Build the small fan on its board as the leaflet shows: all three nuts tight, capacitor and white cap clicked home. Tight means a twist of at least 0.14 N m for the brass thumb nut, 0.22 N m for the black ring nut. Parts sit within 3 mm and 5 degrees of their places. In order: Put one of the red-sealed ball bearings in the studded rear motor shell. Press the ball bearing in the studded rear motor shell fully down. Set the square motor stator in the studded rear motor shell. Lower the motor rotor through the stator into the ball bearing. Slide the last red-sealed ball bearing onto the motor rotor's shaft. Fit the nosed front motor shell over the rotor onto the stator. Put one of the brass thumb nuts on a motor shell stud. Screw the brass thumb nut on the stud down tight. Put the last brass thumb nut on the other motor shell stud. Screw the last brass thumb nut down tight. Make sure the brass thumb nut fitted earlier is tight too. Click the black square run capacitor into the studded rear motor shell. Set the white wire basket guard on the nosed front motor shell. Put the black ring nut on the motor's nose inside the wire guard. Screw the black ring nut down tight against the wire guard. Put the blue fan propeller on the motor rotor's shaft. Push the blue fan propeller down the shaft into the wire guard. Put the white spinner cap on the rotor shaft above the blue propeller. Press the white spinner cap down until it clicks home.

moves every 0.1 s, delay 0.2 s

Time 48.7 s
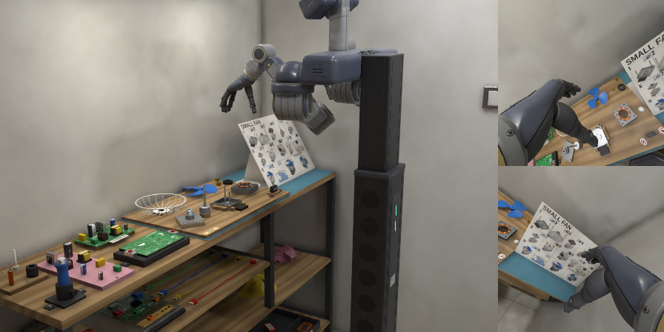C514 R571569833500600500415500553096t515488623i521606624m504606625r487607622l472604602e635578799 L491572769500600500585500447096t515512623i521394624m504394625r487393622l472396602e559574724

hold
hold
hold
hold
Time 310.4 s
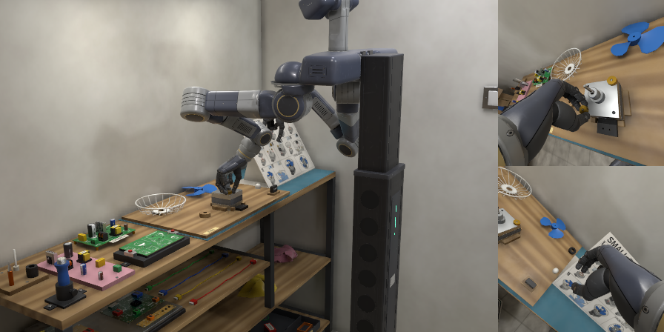C514 R522605796500600500406500534029t515525624i524569625m506569625r490541566l479539559e600610793 L480639728501600500600499492010t518466624i524441624m506442625r490459558l479459552e459554677

L501499499501524500500m500511495r499499499e498484484
L501499499500515500500t499473488i498513495m500513493r500499499
Lt499471487i498515494m500514493r500499499
Lt497476490i498513495m500512494
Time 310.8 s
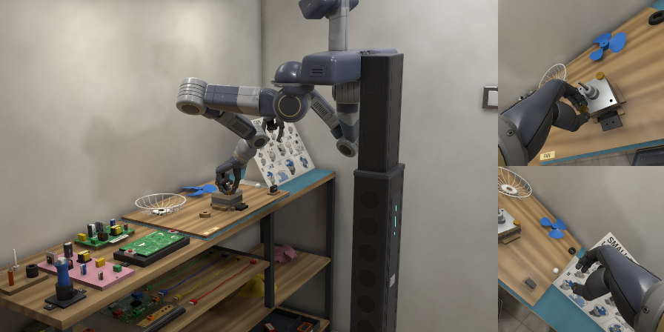C514 R522605796500600500406500534029t515525624i524569625m506569625r490541566l479539559e600610793 L480638728501600500591499458010t518466624i523440625m506442625r490458556l478458551e458547670

Lt497473489i497513495m499513494
Lt498479491i498510496m499510495
Lt499492498i499504499m500504499
Lt501501500i500499500m501499500
Lt500502500i500498500m501498500
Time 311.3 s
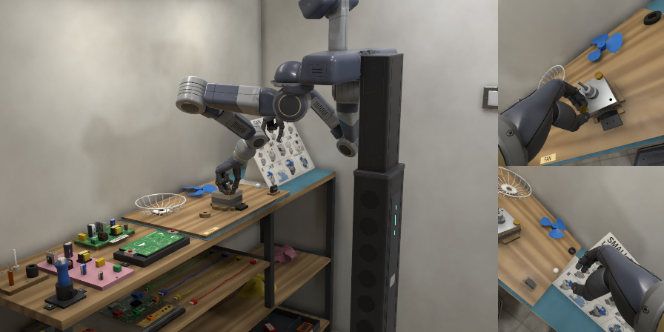C514 R522605796500600500406500534029t515525624i524569625m506569625r490541566l479539559e600610792 L480639728501600500590499456011t517467624i524441625m506442625r490457556l478458551e458546670

Lt500503500i500497500m500497500
Lt500503500i500497500m500497500
hold
Lt500501500i500499500m500499499
hold
